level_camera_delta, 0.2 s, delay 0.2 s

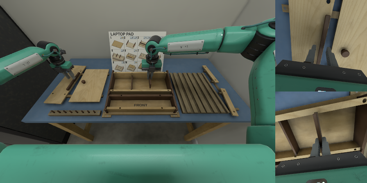R 80 420 450, 0 100 -1, 100 0 0, 7. L -479 456 488, 0 100 0, 100 0 -6, 29. Base. Head 0 52. Camera 505, 0 79 62, 100 0 0

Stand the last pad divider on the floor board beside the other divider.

R500517500500500500493 B500500500
